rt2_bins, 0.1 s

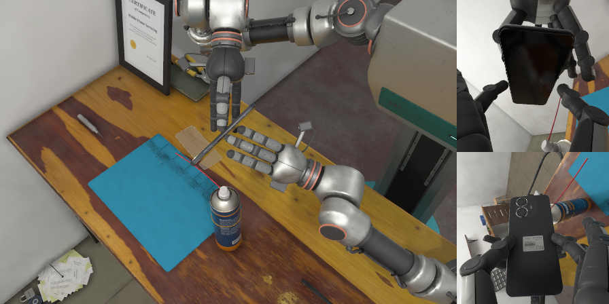R 509 -275 343, 62 51 -60, -43 -42 -80, 56, tips 0 -38 144, 23 79 145, 0 36 147, -23 79 145. L 514 -240 323, 38 -89 25, -44 -42 -80, 75, tips 0 47 145, 23 -101 130, 0 -45 146, -23 -101 130. Camera 865 129 975, -40 -44 -80, -70 71 -4

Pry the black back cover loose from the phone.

0 127 128 128 125 126 124 171 128 128 128 128 128 128 128 128 128 128 128 128 128 128 128 128 128 128 102 128 128 128 128 128 128 128 128 128 128 128 128
